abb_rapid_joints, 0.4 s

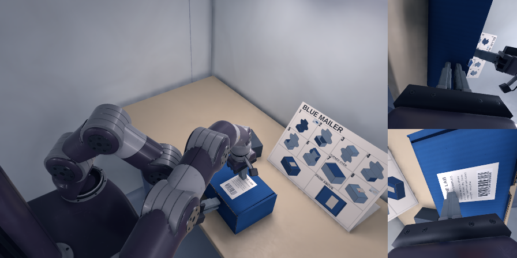R joints -30 73 -3 59 -7 43 -54, 572 82 127, 17 0 -99, -99 3 -17, 0. L joints -39 49 72 74 37 -83 -81, 433 62 81, 95 0 -31, 31 -1 95, 12. Torso joints 855. Base. Camera 77 -409 951, 38 65 -66, 85 -53 -3
T_ROB_R: MoveAbsJ [-29.8,73.5,-2.9,58.7,-7.1,42.6,-53.9], vmax, fine, tool0;
T_ROB_R: g_MoveTo 0.0;
T_ROB_L: MoveAbsJ [-38.6,48.6,72.0,74.1,36.5,-83.4,-81.3], vmax, fine, tool0;
T_ROB_L: g_MoveTo 12.3;
Set_torso [854.6];
Set_base [0.0,0.0,0.0];

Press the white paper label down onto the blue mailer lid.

T_ROB_R: MoveAbsJ [-30.7,70.5,-0.8,63.6,-7.6,39.2,-52.2], vmax, fine, tool0;
T_ROB_L: MoveAbsJ [-38.5,48.5,72.0,74.1,36.4,-83.4,-81.3], vmax, fine, tool0;
Set_base [-0.3,0.0,0.0];
